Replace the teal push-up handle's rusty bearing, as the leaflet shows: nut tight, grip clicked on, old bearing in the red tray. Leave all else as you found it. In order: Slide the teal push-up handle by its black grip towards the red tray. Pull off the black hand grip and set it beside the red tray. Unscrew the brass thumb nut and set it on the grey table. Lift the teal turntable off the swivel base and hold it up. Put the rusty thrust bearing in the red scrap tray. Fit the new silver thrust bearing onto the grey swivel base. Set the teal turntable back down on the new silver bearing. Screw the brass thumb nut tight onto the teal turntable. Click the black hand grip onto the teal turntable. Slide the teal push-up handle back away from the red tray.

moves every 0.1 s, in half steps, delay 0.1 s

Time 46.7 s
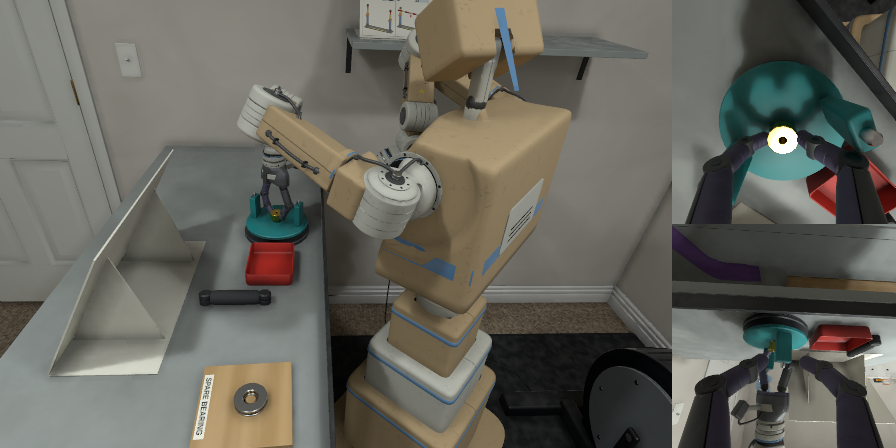C533 R504634489424564495506500400035t500474646i500526647e556552530 L464650492500600500577500437028t500521645i500477646e470567440

L504500499500500500500t500474488i500540479
Lt500480492i500531486
Lt500493498i500512497
L504498499500508500500t500501500i500499500
L504500499500548500500t500503500i500497500
L502502498500594502500t500505500i500496500
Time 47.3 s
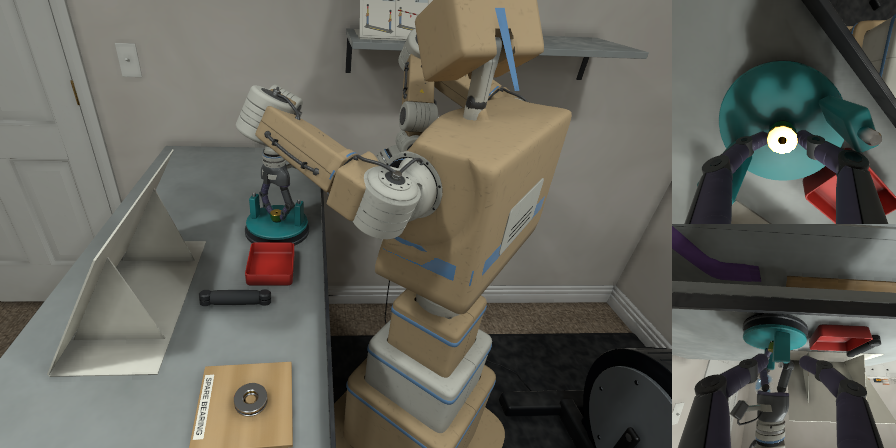C533 R504634489424564495506500400035t500474646i500526647e556552530 L464650492500600501578500437031t500522645i500475647e470567439

L500502498500618502500t500516500i500487500e517468505
L500502498500624500500t500505500i500496500
L500502498500624500500i500501500
L500502498500624500500t500496500
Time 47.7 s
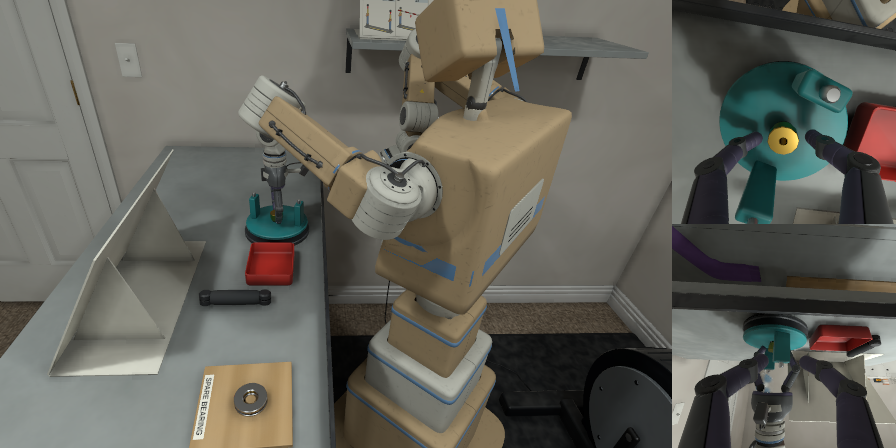C533 R505634489424564495506500400035t500474646i500526647e556552530 L464650492501600500502500400049t500533646i500466647e472562440

L500500498500624500500
L500500498500626500500e510488504
L500502498500626500500e506494503
L500502500500624500500e505498505
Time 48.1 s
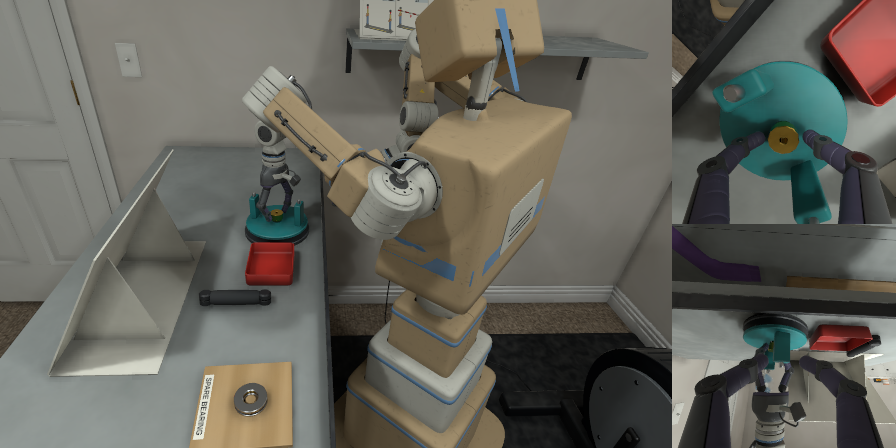C533 R504634489424564495506500400035t500474646i500526647e556552531 L464650492501600500424500435043t500530646i500470647e473560440

L502502500500624500500e505498505
L502502500500622500500e505498505
L502502500500624500500e506496503
L504502501500626500500e508494503
